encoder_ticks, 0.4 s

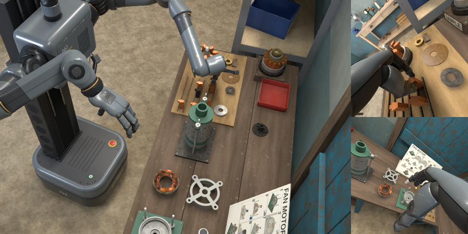R joints 38 102 0 128 97 -85 48, 478 -288 1184, 0 0 -100, 100 0 0, 96, tips 17 -13 122, 29 106 123, 6 107 125, -18 107 121. L joints 91 50 -106 81 91 -97 157, 616 301 863, 0 0 -100, 37 -93 0, 5, tips 17 -31 124, 25 -60 125, 6 -44 75, -13 -41 66. Torso joints 592. Base. Camera 879 -875 2143, -21 56 -80, 91 41 5
2482,3206,2052,3503,3149,1079,2596,96,17,-13,122,29,106,123,6,107,125,-18,107,121,3086,2621,841,2972,3089,947,3839,5,17,-31,124,25,-60,125,6,-44,75,-13,-41,66,592,0,0,2048

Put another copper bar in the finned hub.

2483,3206,2052,3503,3148,1079,2596,96,17,-13,122,29,106,124,6,107,125,-18,107,121,3086,2621,841,2972,3088,947,3839,0,18,-36,122,24,-53,123,6,-44,73,-13,-41,66,592,0,0,2048
